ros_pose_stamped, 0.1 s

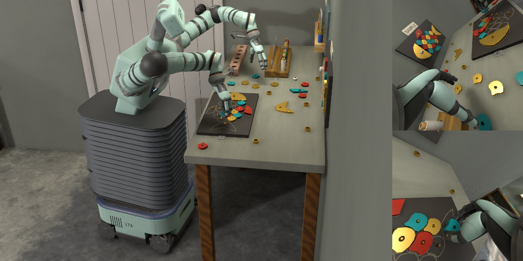R 544 -203 62, 0 0 -100, 64 -76 0, 27, tips 13 19 104, 17 59 105, 4 60 105. L 540 243 83, 0 0 -100, -76 65 0, 81, tips 13 10 103, 18 -89 104, 3 -90 105. Base. Camera 1097 -1693 897, -36 79 -50, 92 38 -6
right_pose: {position: {x: 0.5441, y: -0.2026, z: 0.0618}, orientation: {x: 0.939, y: 0.343, z: 0.002, w: 0.001}}
right_gripper: {position: 0.0272}
right_thumb: {thumb_x: 0.0130, thumb_y: 0.0195, thumb_z: 0.1043}
right_index: {index_x: 0.0174, index_y: 0.0586, index_z: 0.1052}
right_middle: {middle_x: 0.0037, middle_y: 0.0599, middle_z: 0.1052}
left_pose: {position: {x: 0.5402, y: 0.2431, z: 0.0833}, orientation: {x: -0.421, y: 0.907, z: 0.001, w: 0.002}}
left_gripper: {position: 0.0806}
left_thumb: {thumb_x: 0.0127, thumb_y: 0.0103, thumb_z: 0.1033}
left_index: {index_x: 0.0178, index_y: -0.0890, index_z: 0.1043}
left_middle: {middle_x: 0.0034, middle_y: -0.0895, middle_z: 0.1052}
base: {forward: 0.0000, left: 0.0000, turn_left: 0.000}

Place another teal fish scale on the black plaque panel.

right_pose: {position: {x: 0.5256, y: -0.1611, z: 0.0596}, orientation: {x: 0.920, y: 0.391, z: 0.000, w: -0.003}}
right_gripper: {position: 0.0120}
right_thumb: {thumb_x: 0.0130, thumb_y: 0.0286, thumb_z: 0.1023}
right_index: {index_x: 0.0170, index_y: 0.0531, index_z: 0.1041}
right_middle: {middle_x: 0.0040, middle_y: 0.0556, middle_z: 0.1041}
left_pose: {position: {x: 0.5401, y: 0.2431, z: 0.0833}, orientation: {x: -0.421, y: 0.907, z: 0.000, w: 0.002}}
base: {forward: 0.0001, left: 0.0000, turn_left: 0.000}
